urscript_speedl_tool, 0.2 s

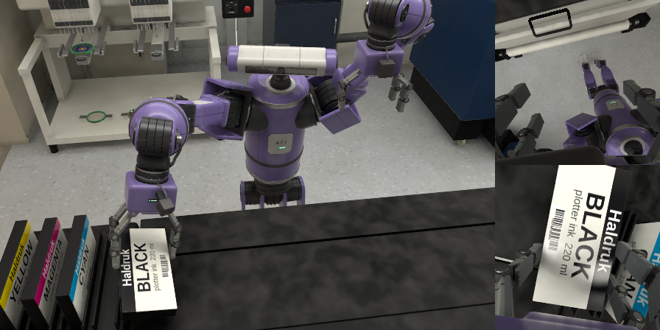R -214 720 579, -17 92 -36, -93 -26 -25, 99. L 300 611 951, 0 100 0, -99 0 -12, 128. Camera 788, 0 64 76, 100 1 0

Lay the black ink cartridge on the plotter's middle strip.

speedl(in_tool([0.003, -0.098, -0.068, 0.30, 0.10, 0.27]), a=5) # right
rq_move(76) # right
speedl(in_tool([0.000, 0.000, 0.000, 0.00, 0.00, 0.00]), a=5) # left
rq_move(0) # left
